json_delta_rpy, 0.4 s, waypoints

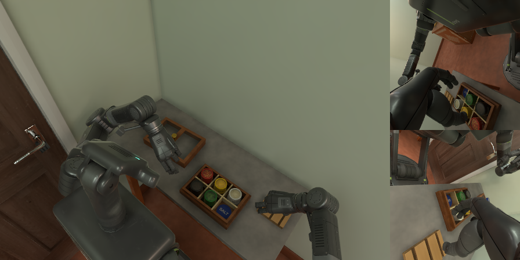R 449 -260 138, 25 18 -95, -58 82 0, 61, tips 15 8 124, 24 85 126, 6 85 125, -10 40 66, -21 39 60. L 299 97 262, 28 -18 -94, 47 88 -3, 61, tips 15 -9 124, 24 -84 126, 6 -85 126, -10 -41 66, -21 -39 60. Camera -45 -315 1072, 49 42 -76, 66 -75 1

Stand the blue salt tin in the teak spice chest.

{"right": {"position": {"x": 0.2, "y": 0.1, "z": 0.0}, "rotation": {"roll": -0.1, "pitch": 0.0, "yaw": 0.0}, "thumb": {"thumb_x": 0.1, "thumb_y": -0.3, "thumb_z": 0.0}, "index": {"index_x": 0.0, "index_y": -0.1, "index_z": 0.0}, "middle": {"middle_x": 0.0, "middle_y": -0.1, "middle_z": 0.0}, "ring": {"ring_x": -0.4, "ring_y": 0.6, "ring_z": -0.4}, "little": {"little_x": 0.3, "little_y": 0.1, "little_z": 0.1}}, "left": {"position": {"x": 129.2, "y": 76.0, "z": -8.6}, "rotation": {"roll": -8.1, "pitch": 0.2, "yaw": 24.4}, "thumb": {"thumb_x": -0.1, "thumb_y": -0.3, "thumb_z": 0.0}, "index": {"index_x": 0.0, "index_y": -0.2, "index_z": 0.0}, "middle": {"middle_x": 0.0, "middle_y": -0.2, "middle_z": 0.0}, "ring": {"ring_x": -0.1, "ring_y": -0.3, "ring_z": -0.7}, "little": {"little_x": -0.5, "little_y": 0.3, "little_z": 0.3}}}
